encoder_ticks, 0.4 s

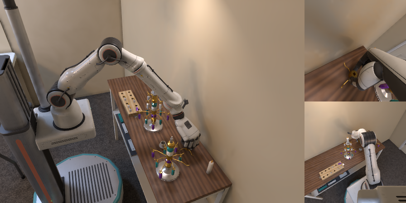R joints 18 42 96 -72 36 92, 675 -294 30, 0 0 -100, 39 -92 0, 9, tips 22 45 176, 22 89 177, 9 61 100, -14 57 90, -30 56 81. Torso joints 506. Base. Camera 170 -952 945, 30 74 -60, 93 -36 3
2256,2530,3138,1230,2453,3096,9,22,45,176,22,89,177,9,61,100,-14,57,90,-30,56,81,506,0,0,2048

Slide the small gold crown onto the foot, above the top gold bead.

2255,2505,3141,1258,2465,3056,0,24,67,169,25,67,171,10,61,93,-14,58,83,-30,58,75,506,0,0,2048
